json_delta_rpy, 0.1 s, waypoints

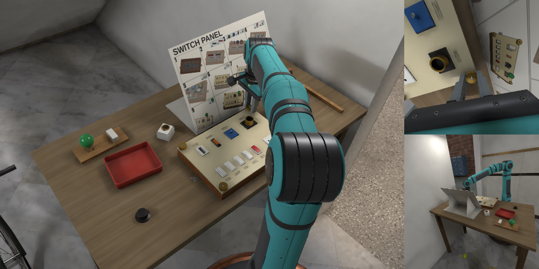R 413 -444 893, 0 0 -100, 95 -32 0, 24. Base. Camera -13 387 1710, 42 -55 -72, -78 -62 2

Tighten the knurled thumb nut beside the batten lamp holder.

{"arm": {"position": {"x": 0.2, "y": -0.1, "z": 0.0}, "rotation": {"roll": 0.0, "pitch": -0.5, "yaw": -28.0}, "grip": 0.14}, "base": {"forward": 0.2, "left": -0.6, "turn_left": 0.1}}
